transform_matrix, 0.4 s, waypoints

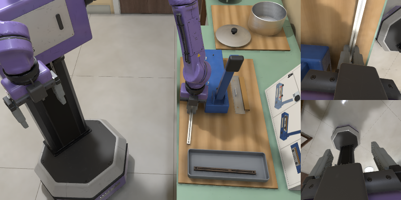R 395 -153 371, 0 0 -100, 0 -100 0, 94. L 484 324 22, 0 0 -100, -78 -63 0, 11. Base. Camera 916 -250 957, -48 41 -78, 67 74 -3
right matrix: 1.000 0.000 0.000 0.395 0.000 -1.000 0.000 -0.153 0.000 0.000 -1.000 0.371; gripper: 0.094
left matrix: 0.625 -0.781 -0.004 0.484 -0.781 -0.625 0.000 0.324 -0.002 0.004 -1.000 0.022; gripper: 0.011
base: 0.000 0.000 0.000

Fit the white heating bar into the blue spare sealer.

right matrix: 1.000 0.000 0.001 0.395 0.000 -1.000 0.001 -0.153 0.001 -0.001 -1.000 0.371
left matrix: 0.625 -0.780 -0.005 0.480 -0.780 -0.625 0.000 0.328 -0.003 0.004 -1.000 0.036; gripper: 0.000
